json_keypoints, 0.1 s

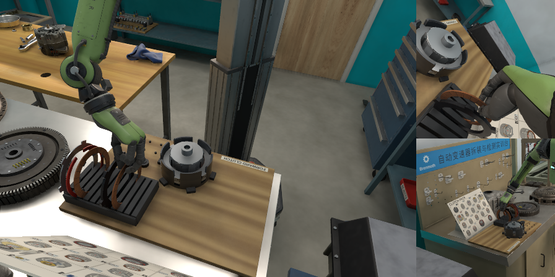R 164 -630 149, 19 -28 -94, 81 58 -1, 7, tips 15 36 125, 24 58 126, 7 58 125, -10 40 66. Base. Camera 594 -754 617, -57 49 -66, 60 80 7
{"arm": {"points": [140.5, -596.8, 262.4, 152.5, -638.2, 149.6, 174.8, -622.1, 149.4], "thumb": [14.6, 35.6, 124.7], "index": [23.7, 58.1, 125.8], "middle": [6.5, 58.0, 125.4], "ring": [-9.9, 40.0, 66.0]}, "base": [0.0, 0.0, 0.000]}

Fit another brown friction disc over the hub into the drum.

{"arm": {"points": [140.6, -596.9, 262.6, 155.6, -636.0, 149.7, 171.8, -624.3, 149.5], "thumb": [14.6, 41.1, 124.7], "index": [23.7, 52.6, 125.8], "middle": [6.5, 53.5, 125.3], "ring": [-9.9, 40.0, 66.1]}, "base": [-0.1, 0.0, 0.000]}
